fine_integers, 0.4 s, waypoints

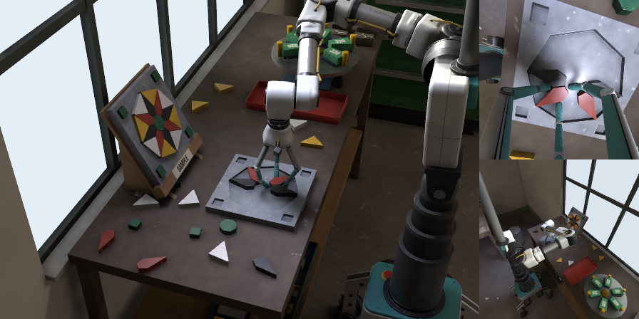R 452 92 827, 1 0 -100, 97 -26 1, 43, tips 0 -28 199, 24 14 200, -24 14 200. Base. Camera 90 1424 1974, 26 -75 -61, -94 -33 -1
45176,9243,82718,24850,19140,55,4277,0,-2784,19903,2396,1382,19951,-2419,1380,19962,0,0,0

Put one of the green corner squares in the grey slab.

45136,9271,92677,19976,24264,40,5090,0,-3183,20002,2797,1579,19950,-2718,1580,19962,6,-11,0
